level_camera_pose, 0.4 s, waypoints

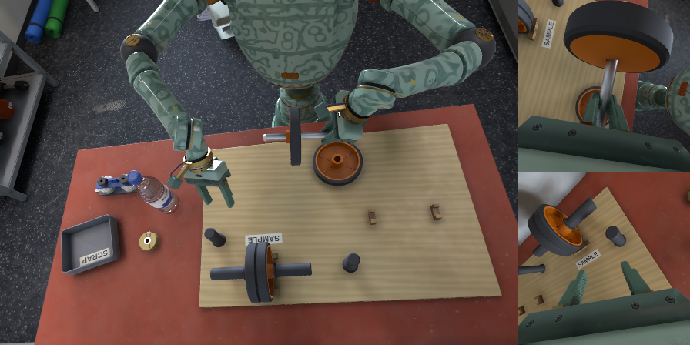R -241 783 279, 13 87 -47, -93 27 25, 62. L 49 734 419, -44 90 6, 2 -6 100, 17. Base. Camera 937, -15 90 41, 99 17 0
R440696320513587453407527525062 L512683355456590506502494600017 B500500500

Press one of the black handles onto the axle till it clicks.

R433704312490583445402502520062 L511684356456589506502494600000
